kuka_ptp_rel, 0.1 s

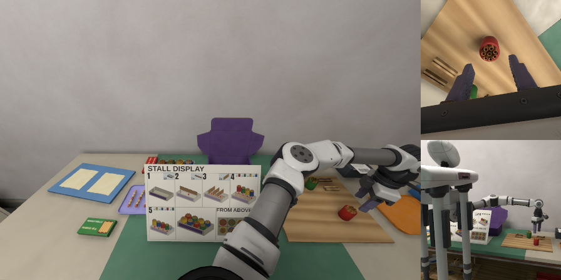R joints 32 101 100 60 76 87 -150, 554 -574 980, 0 1 -100, -86 51 0, 55. Torso joints 673. Base. Camera 258 0 1481, 81 0 -58, 0 -100 0

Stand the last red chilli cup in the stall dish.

PTP_REL {A1 0.09, A2 -0.20, A3 0.11, A4 -0.08, A5 0.12, A6 -0.17, A7 -0.01}
